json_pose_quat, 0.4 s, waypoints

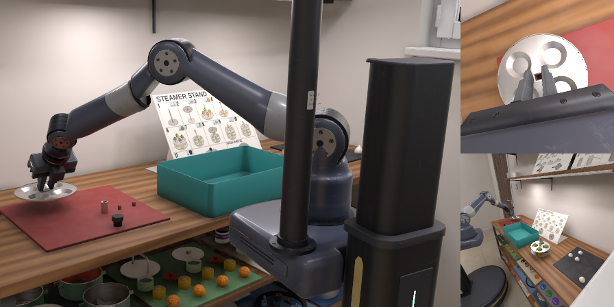R 624 475 75, 61 11 -78, 17 -99 -1, 17. Base. Camera -816 731 543, 84 -48 -26, -49 -87 3
{"arm": {"position": [0.624, 0.475, 0.075], "rotation": [0.030, -0.941, -0.078, -0.327], "gripper": 0.017}, "base": [0.000, 0.000, 0.000]}

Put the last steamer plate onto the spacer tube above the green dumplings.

{"arm": {"position": [0.628, 0.334, 0.135], "rotation": [-0.014, -0.944, 0.042, -0.326], "gripper": 0.000}}
